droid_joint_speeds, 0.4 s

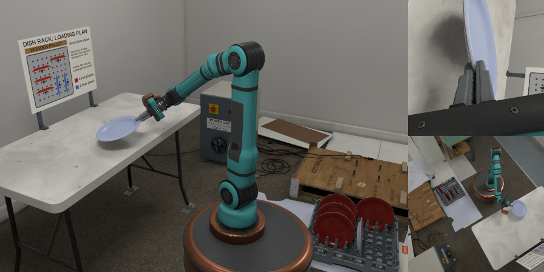R joints 15 -5 130 75 60 -26, 628 37 853, 49 73 -48, 27 39 88, 3. Base. Camera -659 1268 1574, 53 -74 -42, -81 -59 0

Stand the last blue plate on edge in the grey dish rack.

[0.41, -0.38, 0.22, -0.10, -0.04, 0.23, 1.00, 0.000, 0.000, 0.000]
